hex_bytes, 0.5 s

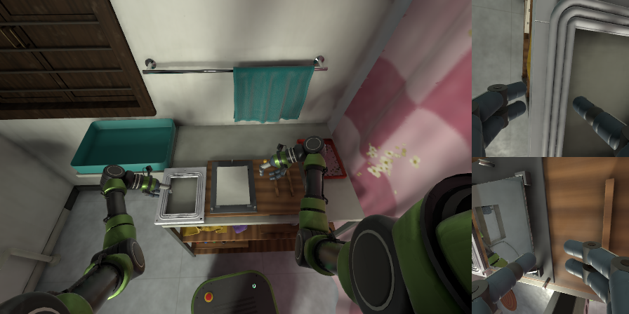R 138 762 449, -39 92 -1, 92 39 3, 30, tips 0 -24 145, 12 23 146, -12 23 146. L -334 855 409, 27 95 14, 96 -27 2, 50, tips 0 33 145, 12 -34 146, -12 -34 146. Base. Head -11 54. Camera 1662, 0 81 58, 100 0 0

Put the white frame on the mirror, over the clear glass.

800800800800800800C2A8008008008008008008008008007FE7FD80A800800800A4A8007EB80680081C804800821800800800800800800
